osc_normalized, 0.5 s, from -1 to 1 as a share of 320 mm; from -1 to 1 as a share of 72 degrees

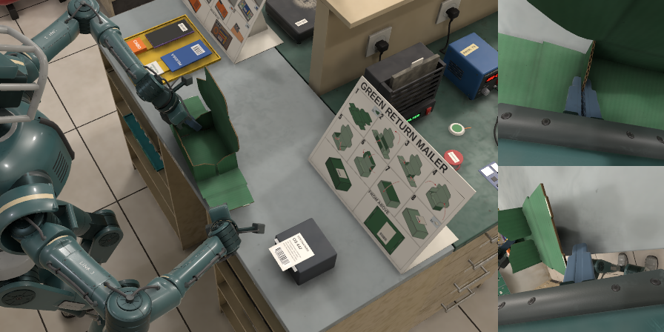R 476 -235 890, 21 65 -73, 0 -75 -67, 0. L 513 97 885, 51 -15 -85, 0 -99 17, 3. Base. Camera 247 -1022 2278, 21 54 -82, 93 -38 -1

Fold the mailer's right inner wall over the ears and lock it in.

[0.048, 0.109, 0.142, 0.042, -0.046, -0.043, 0.99, 0.002, -0.012, -0.010, 0.133, 0.003, 0.008, 0.99, 0.000, 0.000, 0.000]
